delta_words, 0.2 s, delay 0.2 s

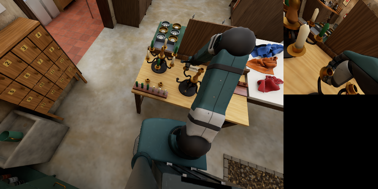R 375 728 601, -2 100 -2, 34 3 94, 21, tips 15 29 124, 24 65 126, 6 64 125. Base. Camera 886, 0 90 43, 100 0 0

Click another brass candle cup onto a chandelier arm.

R down 14 tipaway 0 close 15t502515496i498491498m500494498 B500500500
